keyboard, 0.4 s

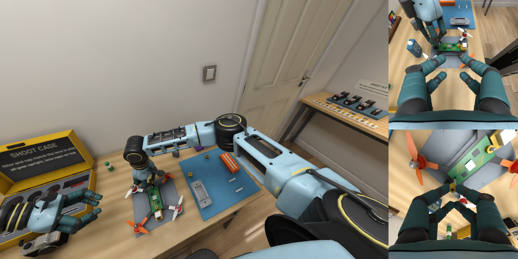R -206 548 279, -8 100 3, -31 0 -95, 7, tips 19 -13 131, 19 11 131, -19 7 131, -19 -4 131. L -318 465 143, 72 62 32, 41 0 -91, 26, tips 19 21 131, 19 -21 131, -19 -21 131, -19 21 131. Base. Camera 1454, 0 67 75, 100 0 0

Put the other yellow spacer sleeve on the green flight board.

R> a1 f10 q1 x7 L> x1
